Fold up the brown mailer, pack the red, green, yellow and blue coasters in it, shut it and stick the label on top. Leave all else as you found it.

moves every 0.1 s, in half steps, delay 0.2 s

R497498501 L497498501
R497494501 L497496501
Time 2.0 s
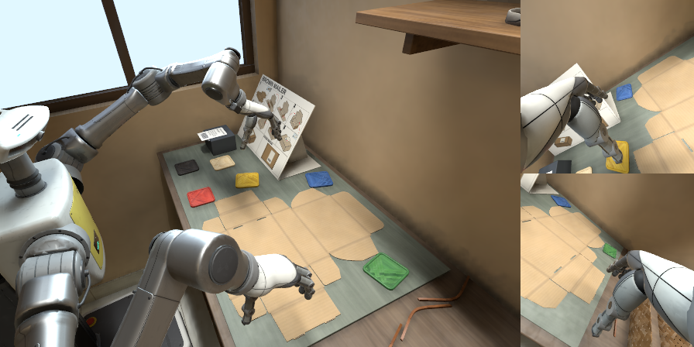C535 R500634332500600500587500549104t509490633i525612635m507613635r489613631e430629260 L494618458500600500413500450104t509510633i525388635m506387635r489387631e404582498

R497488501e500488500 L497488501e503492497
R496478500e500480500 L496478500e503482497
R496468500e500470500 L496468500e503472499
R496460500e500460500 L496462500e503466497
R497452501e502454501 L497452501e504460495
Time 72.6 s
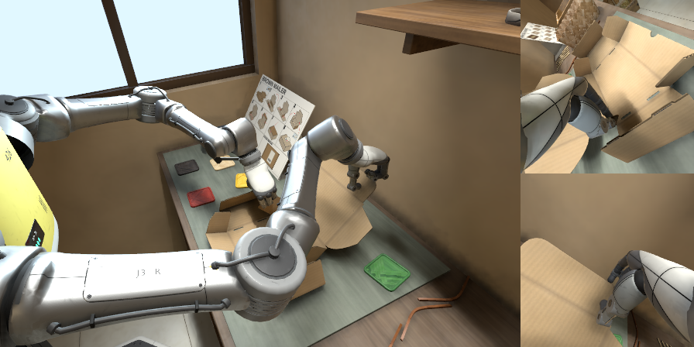C535 R564628409515599507590484541024t515523622i517579624m507547580r489543572e496593314 L494654425510596527455480587000t517459633i518446634m507451568r489453560e405590478

R491502496515500465500 Lt504468484
R489502496515498465500 Lt504468484
R489502496515498465500 Lt504468484
R488502493515500465500 Lt504468484
R488504493517500466500t500500501 Lt504468484
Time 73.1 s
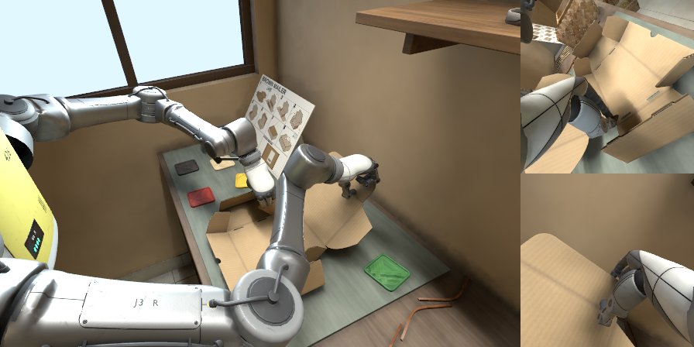C535 R561628408542589519581454537024t515523622i517580624m507547580r489543572e494604304 L494654425510596527455480587000t517459633i518446634m507451568r489453560e405590478

R486506492516500463500i500497499e478546485 Lt504468484
R484510492516500463500t500504501m500500499r500500499 Lt504468484
R484512492515498465500t500511499i501488497m500500497r500500497 Lt504468484
R485512494514498469500t501517496i503480494m500500496 Lt504468484
R489510496510500480500t501513497i503481495r500500497 Lt504468484
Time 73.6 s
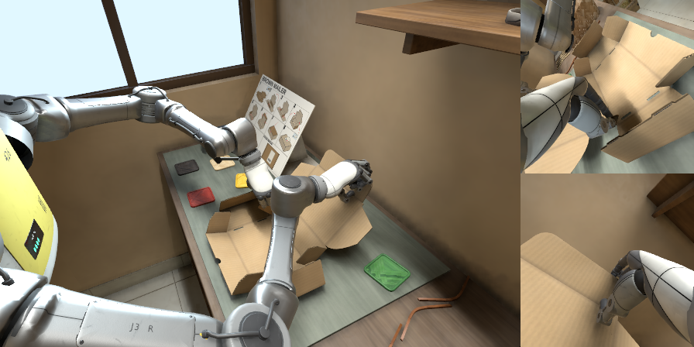C535 R559627407566568530562427528024t516525621i516583624m507547580r489543571e489616299 L494654425511596527455480587000t517459633i518446634m507451568r489453560e405590478

R494506498504500491500t500511498m500500497r500500497 Lt504468484
Rt498489503i500500501m500500504r500500503 Lt504468484
Rt497483504i499505502m500499504 Lt504467484
Rt497483503i499505502m500500504 Lt504467484
Rt498492501i499502500 Lt504468484
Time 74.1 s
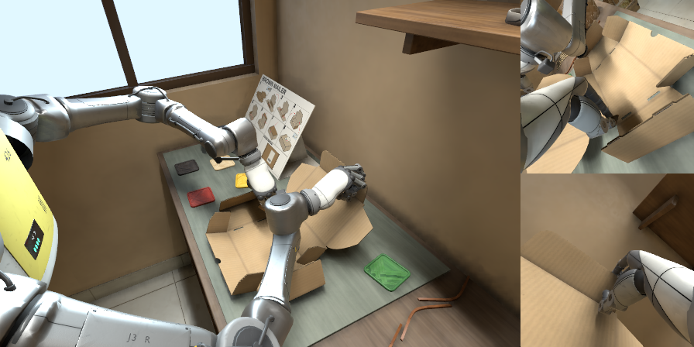C535 R557628406575556535551417523006t518539619i518575623m507547576r490543568e486621297 L495654425511596527455480587000t517459633i518446634m507451568r489453560e405590478

Ri500498499 Lt504468484
R498498499500500500500i500497499 L498498499500500500500t504468484
Ri500496499 Lt504467484
Rt499498500i500496499 L498502499t504468484
Ri500496499 Lt504468484
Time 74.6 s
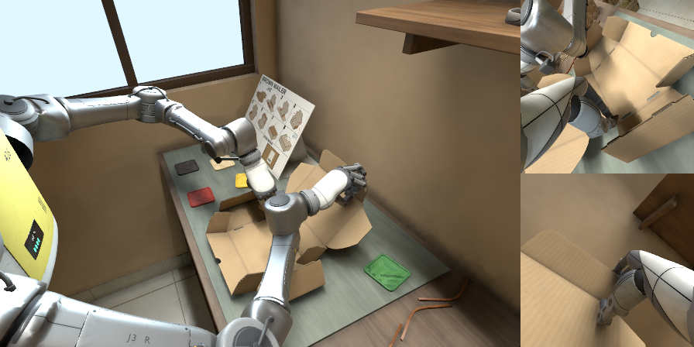C535 R557628406575556535551417523025t515524622i516582624m507547580r489543571e486621297 L494654425511596527455480587000t517459633i518446634m507451568r489453560e405590478

Lt504468484
Lt504468484
R501502498501500498500i500497499 L494512500501500503500t504468484
R499502497501500496500 L491518501500500504500t504468484
R499502497t500499501i500496500 Lt504467484
Ri500496500 Lt504467484
L496516500t504467484
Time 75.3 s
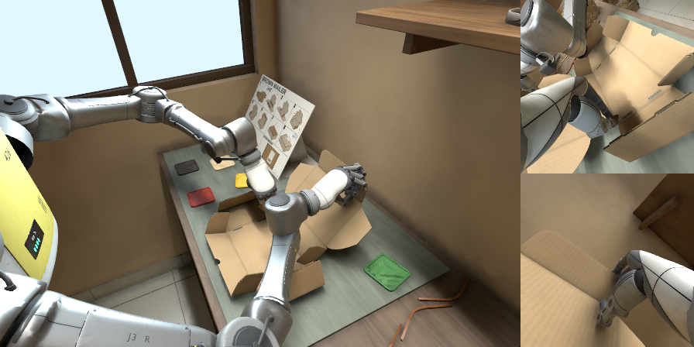C535 R557628407576555535550417523025t515523622i517579623m507547580r489543571e485621297 L494654425511596527455480587000t517459633i518446634m507451568r489453560e405590478

Lt504467484
Lt504467484
R499498497499500502500t500501500i500498499 Lt505467484
R497490492494500515500t501505500 Lt505467484
R494482489487500527500i500499500 Lt504468485i506529483
